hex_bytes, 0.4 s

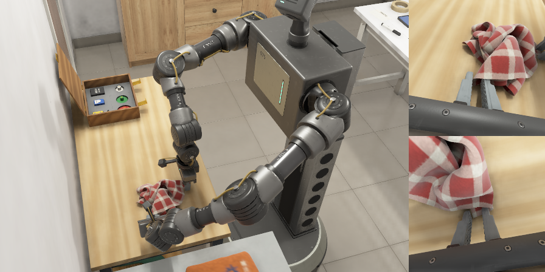R -60 1298 1040, -1 100 4, -29 -4 96, 20. L -175 1294 887, -23 62 75, 96 2 28, 16. Base. Camera 2111, 0 71 71, 100 -1 0

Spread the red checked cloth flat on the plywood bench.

80481E8017FE7FE801EE18027DA804800800800F43800800800
